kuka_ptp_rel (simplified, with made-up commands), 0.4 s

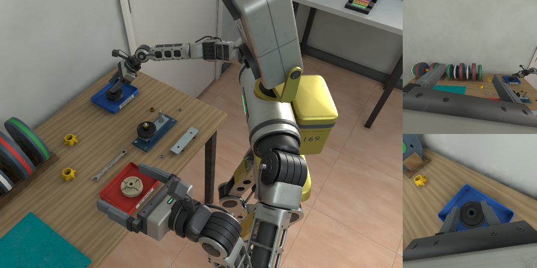R joints 33 52 -29 64 -102 40 -26, 602 -459 74, 73 16 -67, 21 -98 0, 50. L joints 23 51 38 131 -91 76 -12, 393 307 500, 84 -53 -7, -53 -81 -24, 110. Torso joints 446. Base. Camera 257 646 1069, -2 -63 -77, -100 4 0

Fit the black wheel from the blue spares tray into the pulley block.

R: PTP_REL {A1 -0.73, A2 -1.95, A3 -0.08, A4 -2.98, A5 1.22, A6 -1.93, A7 -3.35}
